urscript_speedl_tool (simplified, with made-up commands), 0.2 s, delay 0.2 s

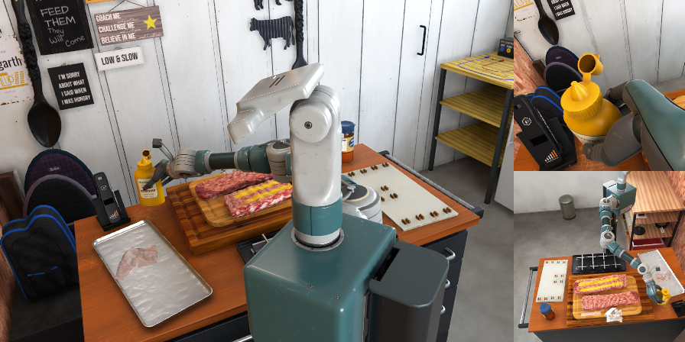R -408 697 1239, -78 62 -1, 1 2 100, 44, tips 14 15 124, 21 73 126, 4 74 125, -13 73 122, -27 69 109. Base. Camera 826, -4 48 88, 100 8 0

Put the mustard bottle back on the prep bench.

speedl(in_tool([-0.009, 0.002, 0.009, 0.00, 0.00, 0.00]), a=5)
rq_move(178)
set_thumb([0.000, 0.000, 0.000])
set_index([0.000, 0.000, 0.000])
set_middle([0.000, 0.000, 0.000])
set_ring([0.000, 0.000, 0.000])
set_little([0.000, 0.000, 0.000])
set_base([0.000, 0.000, 0.00])
